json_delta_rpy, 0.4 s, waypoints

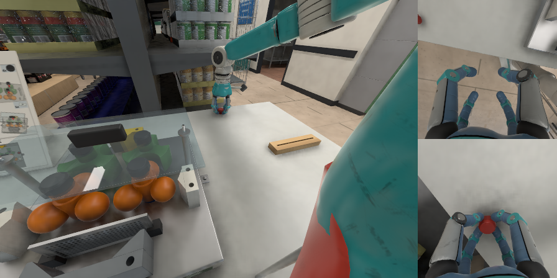R 509 -511 836, 0 0 -100, 14 99 0, 23, tips 0 -18 123, 18 0 122, 0 18 123, -18 0 122. L 323 329 1016, 1 0 -100, 47 -88 1, 54, tips 0 33 123, 33 0 123, 0 -34 123, -33 0 123. Base. Head -45 38. Camera 137 -61 1125, 56 -56 -62, -71 -71 0

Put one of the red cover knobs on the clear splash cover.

{"right": {"position": {"x": -0.3, "y": 0.2, "z": 18.2}, "grip": 0.06, "thumb": {"thumb_x": 0.0, "thumb_y": 15.9, "thumb_z": -9.0}, "index": {"index_x": -23.0, "index_y": 0.0, "index_z": -13.1}, "middle": {"middle_x": 0.0, "middle_y": -24.0, "middle_z": -14.2}, "ring": {"ring_x": 21.9, "ring_y": 0.0, "ring_z": -13.0}}, "left": {"position": {"x": -0.1, "y": 0.0, "z": 0.0}, "thumb": {"thumb_x": 0.0, "thumb_y": 0.1, "thumb_z": 0.0}, "index": {"index_x": 0.1, "index_y": 0.0, "index_z": -0.1}, "middle": {"middle_x": 0.0, "middle_y": -0.1, "middle_z": -0.1}, "ring": {"ring_x": -0.1, "ring_y": 0.0, "ring_z": -0.1}}}
